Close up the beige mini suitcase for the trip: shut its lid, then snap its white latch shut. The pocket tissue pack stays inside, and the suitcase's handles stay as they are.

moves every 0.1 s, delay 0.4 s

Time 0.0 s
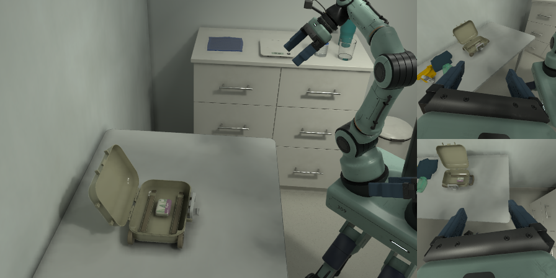C535 R568645568431572494487496599094e624624502 L599661428430545555571535562094e699625442

hold
R493503498499499501500
R481508494498498502500
R466515489496496503500
R453520485495495504500
R446524484495494504500
R442525483495495504500e489497509
R442525483495495504500e486496512
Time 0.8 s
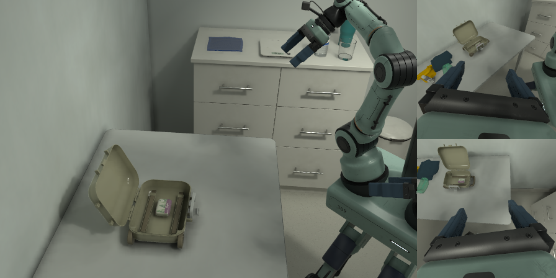C535 R566646568431572493486496599094e624624502 L599661428430545555571535562094e699625442

R442525483495495504500e485495515
R442525483495495505500e485494520
R442525484495495505500e483494524
R442525484495495505500e480494528
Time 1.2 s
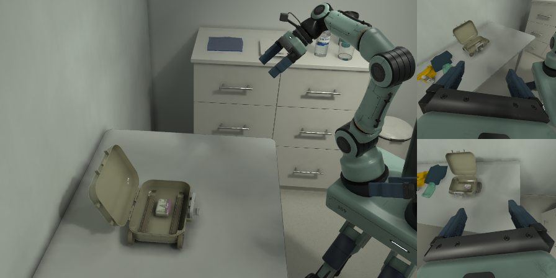C535 R546655561428568483479502598094e622623504 L599661428430545555571535562094e699625442

R442525484495495505500e478495532
R442525483495495505500e475496535
R442525483495495505500e473499538
R442524483495494505500e470502541
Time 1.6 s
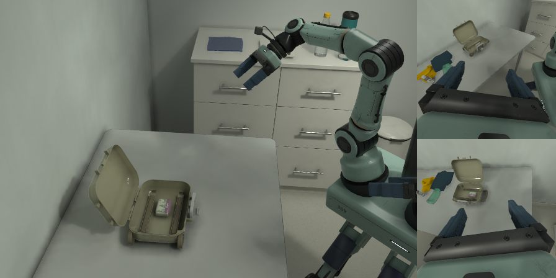C535 R528662556427563476474506596094e617622510 L599661428430545555571535562094e699625442

R442524484495495505500
R442524483495495505500
R442524483496495505500
R442524482496495505500
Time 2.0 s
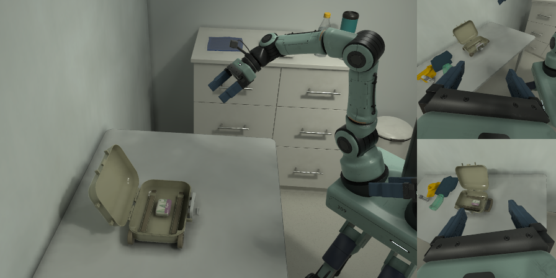C535 R506672549425557466467512594094e608620522 L599661428430545555571535562094e699625442

R442524482495495505500
R442525482495495505500
R442525482495495505500
R443524481495495505500
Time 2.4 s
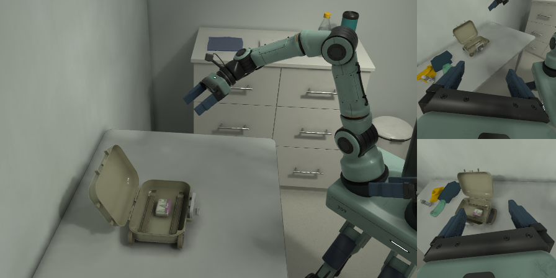C535 R486681542425551458460515590094e596623538 L599661428430545555571535562094e699625442

R443524480495495505500
R448522480495495505500
R456520482496496505500
R470514488497497504500
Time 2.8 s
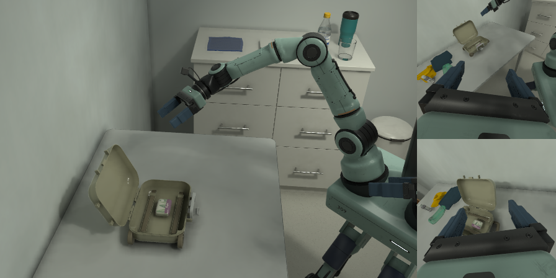C535 R469688536425545451454518587094e581633554 L599661428430545555571535562094e699625442

R484507494
hold
hold
hold
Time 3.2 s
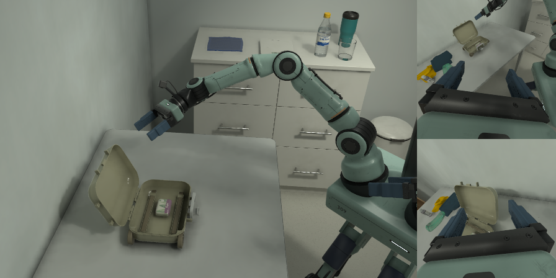C535 R449697528427537443447521582094e565650561 L599661428430545555571535562094e699625442

R498502499
R492508493498500502500
R485516487496499505500
R479523482494499508500
R476524481494500508500e480542507
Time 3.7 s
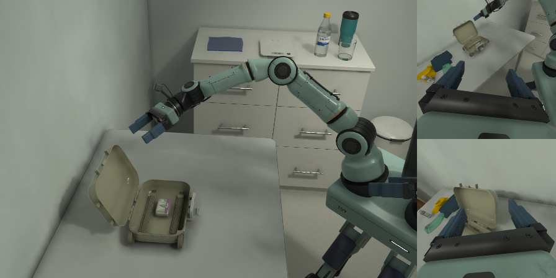C535 R447698527426536442446520582094e561655562 L599661428430545555571535562094e699625442

R473520477496500506500
R469515474
R469511472
R472509475
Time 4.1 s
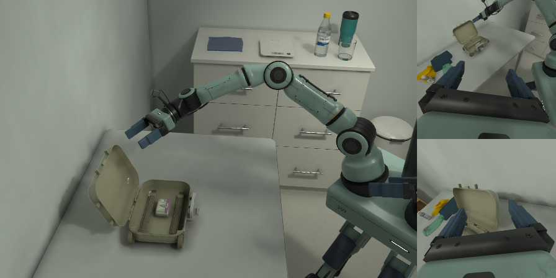C535 R443702524425530441444521580094e558661563 L599661428430545555571535562094e699625442

R481505481
R490503488
R498500494
R504498497
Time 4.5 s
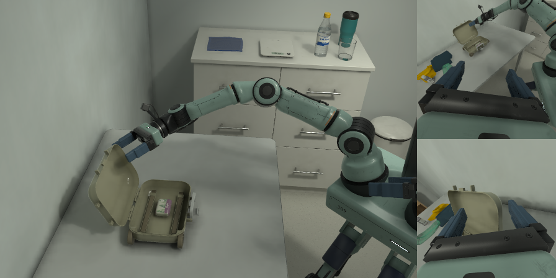C535 R433708515424524439443521580094e549675557 L599661428430545555571535562094e699625442

R510495499503499501500
R514494500506497502500
R519493500510495502500
R521493500512494503500
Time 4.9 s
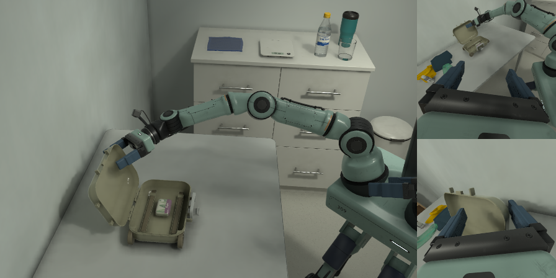C535 R428710509424524439443521580094e546681550 L599661428430545555571535562094e699625442

R524493499515493504500
R524495500516493504500
R517497500512495503500
R509499500
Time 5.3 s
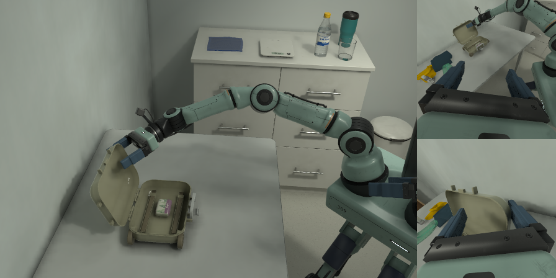C535 R432708509425526439441515579094e548675554 L599661428430545555571535562094e699625442

hold
hold
hold
R510499500506497501500
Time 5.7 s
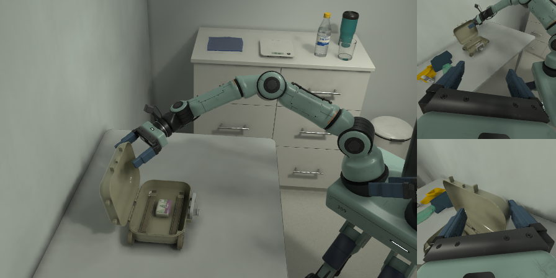C535 R440706509428533439435499576094e553665556 L599661428430545555571535562094e699625442

R519499500512495503493
R525499502517492505500
R524500503518492505494
R521500504519491505500
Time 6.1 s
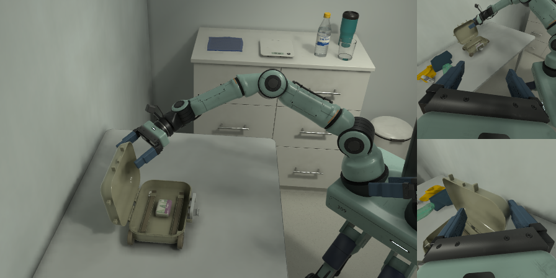C535 R441706509429534439434497575094e553665557 L599661428430545555571535562094e699625442

R520500503519491504493
R520499502520491505500
R520499501520491505494
R519499501521491505500
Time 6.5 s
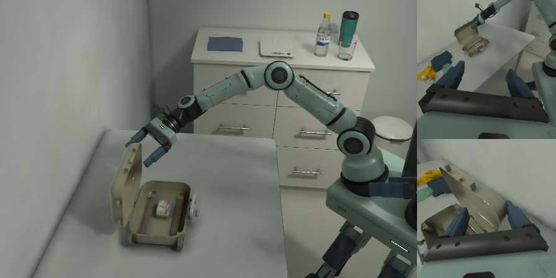C535 R448706510432542440429480567081e558658558 L599661428430545555571535562094e699625442

R519500500520491505493
R519500499520490505500
R519501498520490505494
R519501498521491505500
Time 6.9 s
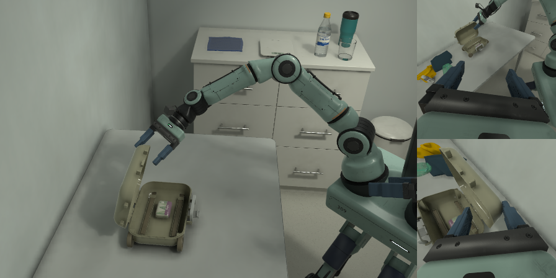C535 R455706511435551444424460552068e562650556 L599661428430545555571535562094e699625442

R519503497521491505500
R520505496520491505500
R521508496519491505504
R525514496513494504500
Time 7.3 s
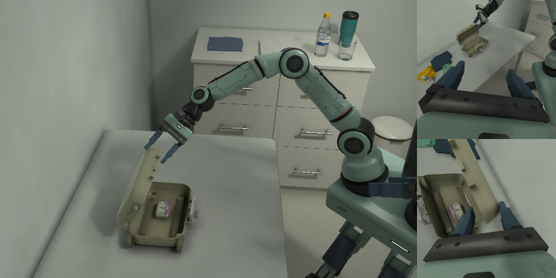C535 R461706511437559449423447534055e567644553 L599661428430545555571535562094e699625442

R528521496507497503504
R529528497502499503500
R527532498501500503500
R522534499
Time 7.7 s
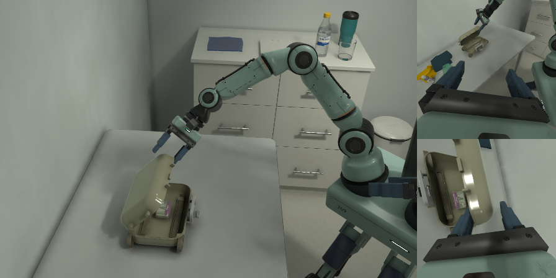C535 R469708510438567459425435508059e572638549 L599661428430545555571535562094e699625442

R518532500500500502503
R512526499500500502500
R508519499500500503500
R504513499
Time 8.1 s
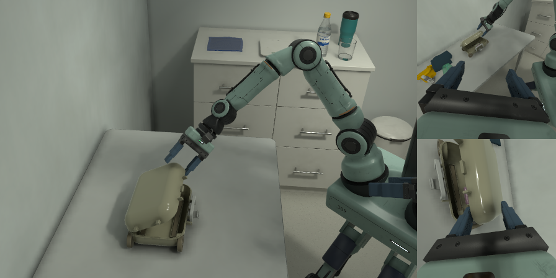C535 R478716509436566460427432505063e575637553 L599661428430545555571535562094e699625442

R503509499
R505506499
R508503499
R509504499
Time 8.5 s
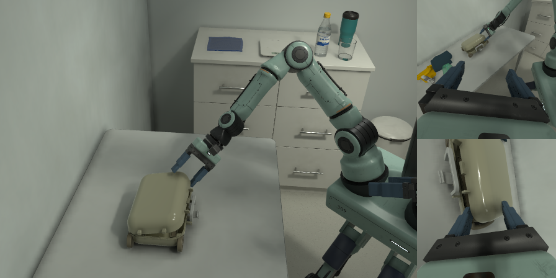C535 R483726509434564461429430505066e572645566 L599661428430545555571535562094e699625442

R510505499500500500506
R513506499502502500500
R517504498504504500523
R520502493507507498500
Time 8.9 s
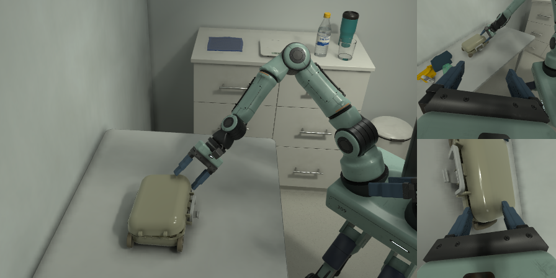C535 R485728509434564461429429505066e572648570 L599661428430545555571535562094e699625442

R521501486510510497500
R518503474513513497500e490485457
R514505463516515498500e476502458
R507507456516515498500e462521461
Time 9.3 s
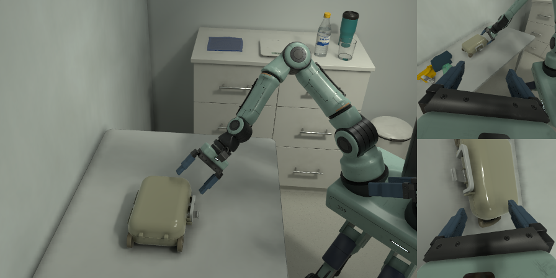C535 R490730508433565464430429505094e572649572 L599661428430545555571535562094e699625442

R503506456515514498500
R500504468510510499500
R501502482
hold
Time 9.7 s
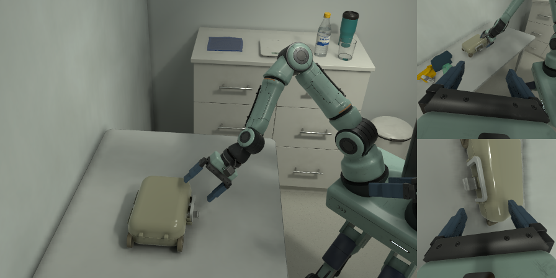C535 R496731499430570485429430505094e570644560 L599661428430545555571535562094e699625442

R500500500500500500500
R500500500
hold
R500500498
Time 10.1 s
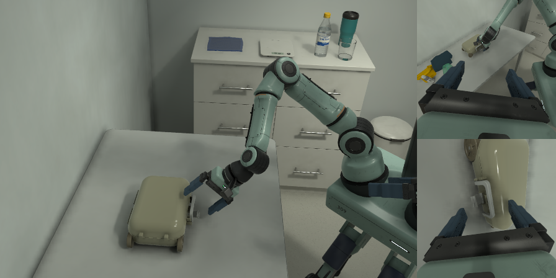C535 R496733489430572501428430505094e559652549 L599661428430545555571535562094e699625442

R499500493
R496501488500499501500
R490504489500499504500
R485507494501500508500
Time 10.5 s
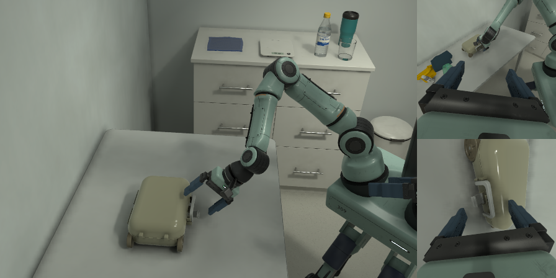C535 R496733489430572501428431505094e559652549 L599661428430545555571535562094e699625442

R482508500501500509500
R483505501501500507500
R486501502500500498500
R490497501499501488500
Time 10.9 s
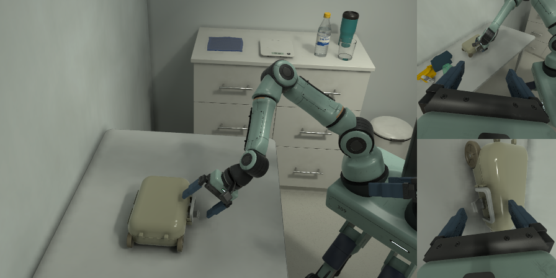C535 R494733486429570501430429504094e557654547 L599661428430545555571535562094e699625442

R492494501499501481500
R492493500499501480500
R492494500499500482500
R493498500500501484500
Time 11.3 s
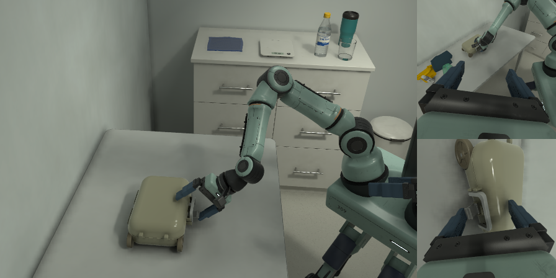C535 R489735486426567502433426504094e554658546 L599661428430545555571535562094e699625442

R495503500500500486500
R498507499500500488496
R499508500500500490500
R500509500500500492470
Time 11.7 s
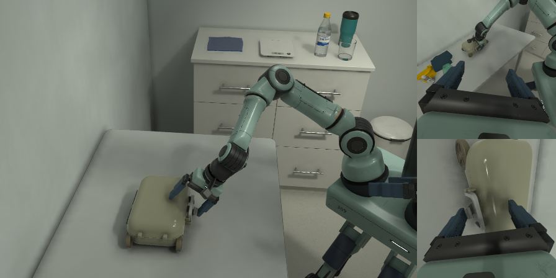C535 R486733486443582502418443505094e555658546 L599661428430545555571535562094e699625442

R498509501500500494500
R498512501
R497512502
R496512502500500494500
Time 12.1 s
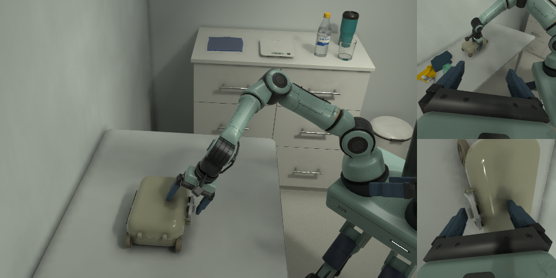C535 R484732486453588502412453506078e552661544 L600661428430545555570535562094e699625442

R497511502500500493500
R498511502500501492500
R498511503
R498511503500500492500
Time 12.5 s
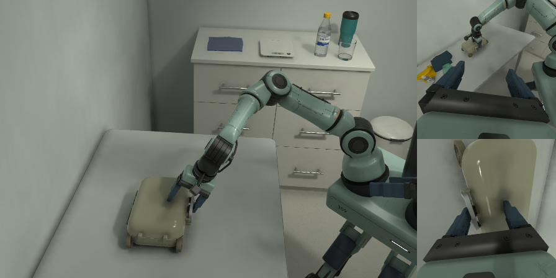C535 R484732486454589502411454505073e552662544 L600661428430545555570535562094e699625442

R499512503500500492500
hold
R501512503
hold
